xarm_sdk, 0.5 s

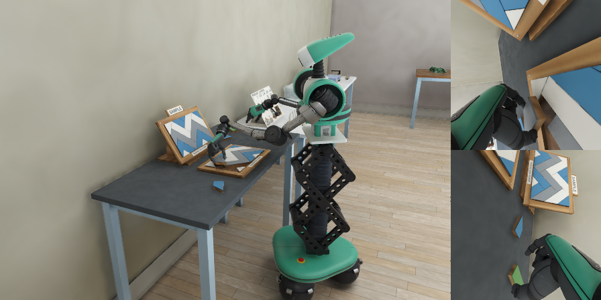R 361 -445 113, 32 -56 -77, 86 50 0, 39, tips 15 9 124, 15 84 126, 7 43 74, -10 40 66, -21 39 59. L 549 132 65, -33 60 -73, -93 -35 14, 28, tips 14 -18 124, 15 -76 125, 6 -45 63, -10 -43 56, -22 -42 51. Base. Camera 403 1898 773, 6 -94 -35, -100 -5 -3
right.set_servo_cartesian([360.6, -444.6, 113.3, 179.8, 40.1, 120.1])
right.set_gripper_position(348)
right.move_thumb(15.4, 9.3, 124.5)
right.move_index(15.2, 84.1, 125.7)
right.move_middle(6.6, 43.1, 74.1)
right.move_ring(-9.9, 40.3, 66.3)
right.move_little(-21.3, 38.7, 59.2)
left.set_servo_cartesian([549.1, 132.3, 65.2, 169.1, 41.9, -76.8])
left.set_gripper_position(249)
left.move_thumb(14.3, -17.7, 124.3)
left.move_index(14.7, -76.2, 125.4)
left.move_middle(6.1, -45.4, 62.7)
left.move_ring(-9.8, -42.9, 56.0)
left.move_little(-21.9, -41.9, 50.8)
base.move(0.0, 0.0, 0.0)

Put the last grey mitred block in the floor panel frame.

right.set_servo_cartesian([360.4, -443.2, 114.1, 179.9, 40.2, 120.1])
right.set_gripper_position(352)
right.move_thumb(15.4, 9.4, 124.5)
right.move_index(14.5, 84.2, 125.8)
right.move_middle(6.6, 43.1, 74.2)
right.move_little(-21.0, 38.7, 59.3)
left.set_servo_cartesian([549.0, 133.4, 65.1, 169.1, 41.8, -76.8])
left.set_gripper_position(115)
left.move_thumb(16.1, -36.8, 121.1)
left.move_index(16.9, -57.2, 121.8)
left.move_middle(6.1, -45.0, 63.0)
left.move_ring(-10.1, -42.4, 55.8)
left.move_little(-21.3, -41.4, 51.0)
base.move(-0.1, 0.5, 0.0)
